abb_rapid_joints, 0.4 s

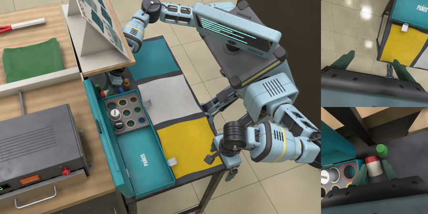R joints 132 31 -104 83 79 -59 -121, 689 -151 34, 46 12 -88, 2 -99 -13, 46. L joints 25 114 29 106 119 -101 27, 406 439 229, 0 0 -100, 0 -100 0, 110. Torso joints 305. Base. Camera 819 783 1278, -23 -51 -83, -94 35 5
T_ROB_R: MoveAbsJ [132.0,30.5,-103.7,83.4,79.1,-59.4,-121.3], vmax, fine, tool0;
T_ROB_R: g_MoveTo 45.7;
T_ROB_L: MoveAbsJ [25.5,114.1,29.1,105.8,119.0,-101.2,26.7], vmax, fine, tool0;
T_ROB_L: g_MoveTo 110.0;
Set_torso [305.5];
Set_base [0.0,0.0,0.0];

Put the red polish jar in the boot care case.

T_ROB_R: MoveAbsJ [131.0,31.2,-103.2,83.2,79.2,-57.9,-121.7], vmax, fine, tool0;
T_ROB_R: g_MoveTo 45.6;
T_ROB_L: MoveAbsJ [25.4,114.2,29.1,105.8,119.0,-101.1,26.7], vmax, fine, tool0;
Set_base [0.0,-0.1,0.0];
